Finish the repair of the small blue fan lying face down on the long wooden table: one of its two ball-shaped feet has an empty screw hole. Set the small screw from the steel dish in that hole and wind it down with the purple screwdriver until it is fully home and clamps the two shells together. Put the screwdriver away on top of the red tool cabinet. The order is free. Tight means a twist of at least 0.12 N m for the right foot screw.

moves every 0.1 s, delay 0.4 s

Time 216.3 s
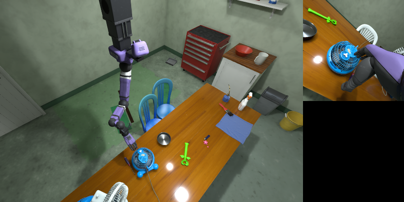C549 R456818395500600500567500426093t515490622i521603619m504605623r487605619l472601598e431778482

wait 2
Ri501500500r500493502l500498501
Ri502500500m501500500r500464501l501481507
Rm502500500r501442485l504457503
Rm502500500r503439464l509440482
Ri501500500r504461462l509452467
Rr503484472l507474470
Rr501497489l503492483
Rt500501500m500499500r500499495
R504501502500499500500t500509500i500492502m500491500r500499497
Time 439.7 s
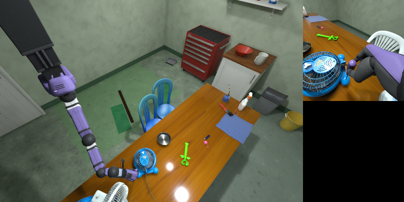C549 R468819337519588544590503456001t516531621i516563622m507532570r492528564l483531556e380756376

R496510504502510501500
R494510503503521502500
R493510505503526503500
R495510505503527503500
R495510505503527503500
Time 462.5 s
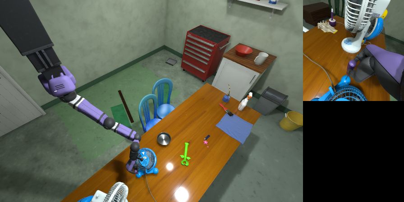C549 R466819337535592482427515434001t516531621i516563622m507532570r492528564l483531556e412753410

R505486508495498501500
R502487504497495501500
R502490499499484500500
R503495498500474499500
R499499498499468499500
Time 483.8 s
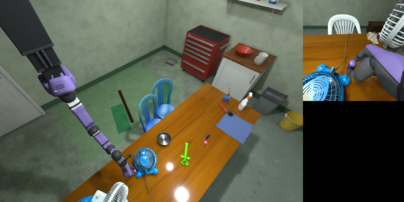C549 R465820336546587518514513402001t514531621i516563622m507532570r492528564l483531556e373781410

R498511504500509503500
R499510504500509502500
R498510504500509502500
R498510504500508502500
hold
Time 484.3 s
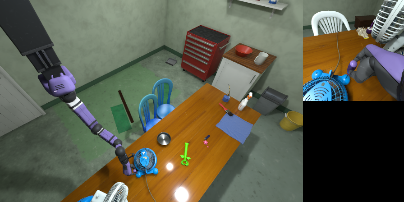C549 R465820337546588510492515401001t510532620i517563622m507532570r492528564l483531556e379780413

R498510504
hold
hold
R499510504500504502500
R498511504501507502500
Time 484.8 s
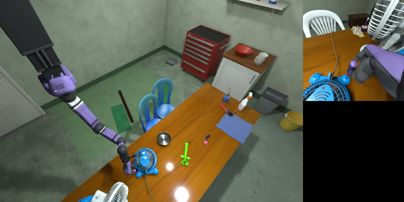C549 R465820337546589505481515403001t508532620i517562622m507532570r492528564l483531556e384778414

R499511504501508502500
R497511504500507502500
R498510505500505502500t513537481
hold
hold
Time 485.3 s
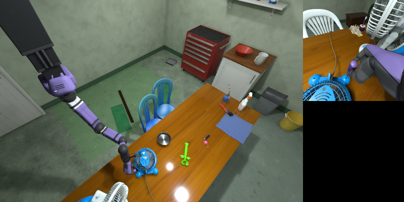C549 R465820337546589503476516404000t507532620i517562622m507532570r492528564l483531556e386777414

R499511502499494500500
R499511501499486499500
R496511500499484499500
R497511500499484499500
R499511500499483498500
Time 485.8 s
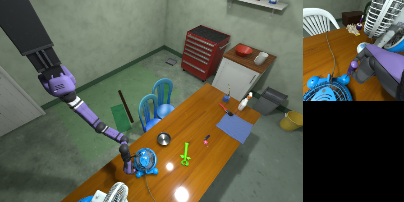C549 R465820337545589502472516405000t504532619i517561622m507532570r492528564l483531556e389775414

R498511500499484498500
R498511502499488499500
R499511503499493499500
R499510504500496500500
hold
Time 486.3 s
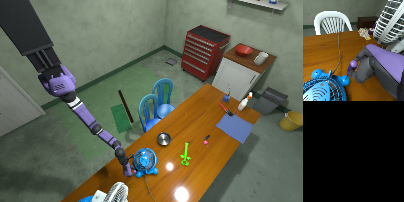C549 R465820335545588513501515401001t509531620i517561622m507532570r492528564l483531556e379780412

R498510505
hold
R498510504500499500500
R499510504500494500500
R500510504499488499500
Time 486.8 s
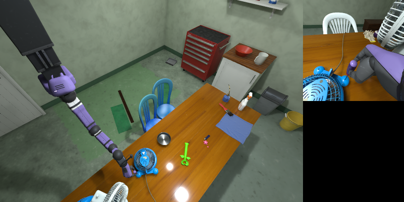C549 R465820334545588517511514402001t511531621i517562622m507532570r492528564l483531556e375780410

R500509505499485499500
R499508506500485499500
R501505504500490500500
R502501503500495500500
R504497505499498500500
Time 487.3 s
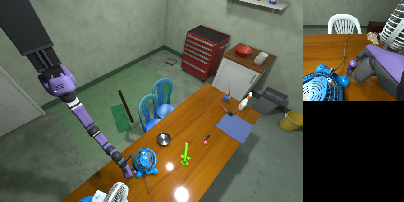C549 R465820334544587521522512403001t512530621i517562622m507532570r492528564l483531556e374780409

R503494507497499501500
R505491510496500502500
R506489511496500502500
R505490509496500501500
R503491507496500501500
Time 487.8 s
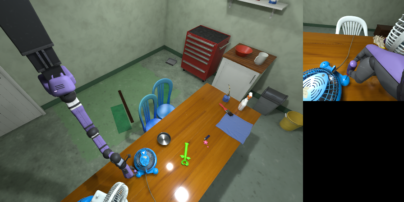C549 R466819336541588525534511407001t511530621i516561622m507532570r492528564l483531556e373779405

R502489504
R501486501
R501483496
R503481493
R503487493
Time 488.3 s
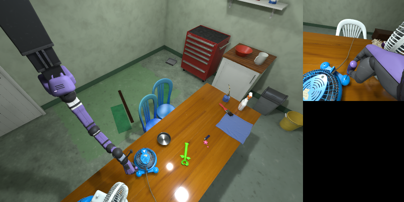C549 R469814340539590519534506406001t510530621i516561622m507532570r492528564l483531556e374781410

hold
hold
hold
hold
R501503503501499502500
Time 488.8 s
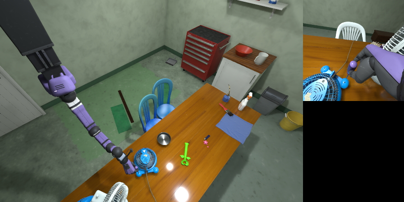C549 R469807338539590519534505406001t509530621i516561622m507532570r492528564l483531556e376779408

R502506505502499503500t511539479i507462481
R502508506502500502500
R499508505501500501500
R499507503
R500505501
R500503500
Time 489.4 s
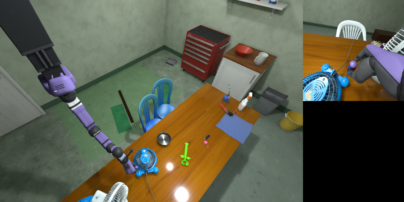C549 R470808339536591521534507406001t509530621i516561622m507532570r492528564l483531556e377779407

R500503500
hold
hold
hold
hold
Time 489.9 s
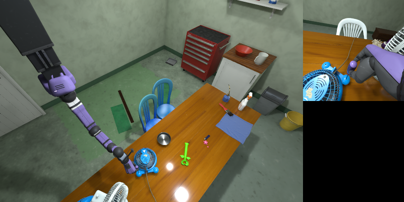C549 R470811341536591521534509406001t510530621i517561622m507532570r492528564l483531556e376779408

hold
R500501500
R500502499
R500504499
R500504499
R500505500
R500506500
R500505500
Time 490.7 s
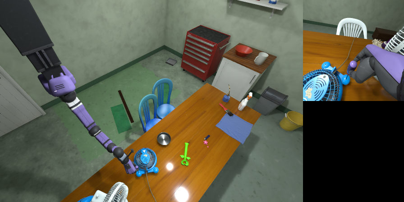C549 R470812340536591521534509406001t510530621i517561622m507532570r492528564l483531556e376779408

R500504500
R500503500
R499503499501500500500
R498504497502500499500
R497505494503500499500
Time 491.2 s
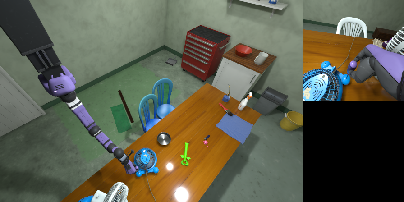C549 R470815340536591521534509406001t510530621i517561622m507532570r492528564l483531556e376779408

R495508492504500498500
R495509491504500498500
R495510491504500499500
R497509493504500499500
R497509496
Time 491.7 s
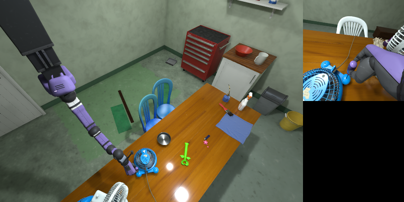C549 R469817339536590524534510407001t510530621i517561622m507532570r492528564l483531556e376779407

R496511501
R496511505
R497511506
hold
hold
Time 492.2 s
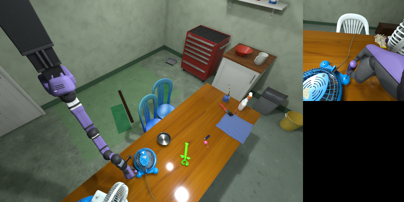C549 R467820334539587529535515407001t510530621i517561622m507532570r492528564l483531556e375777402

R497511506501505501500
R497511506501510502500
R497511507501513502500
R497511506501513503500
R497511506501508502500
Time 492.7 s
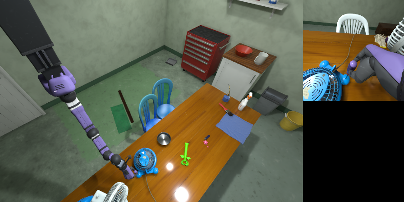C549 R467820334540587528534515407001t511530621i517561622m507532570r492528564l483531556e374778402

hold
hold
hold
R498511506501503502500
R498511506501506502500
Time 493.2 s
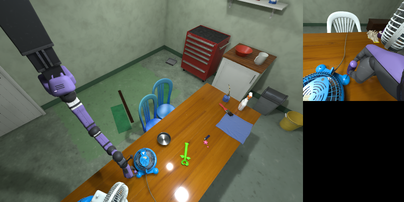C549 R466820334543587522517516403001t509531621i517561622m507532570r492528564l483531556e376779407

R498511507501505502500
R497511506501504502500
hold
R498511506500501501500
R498511505
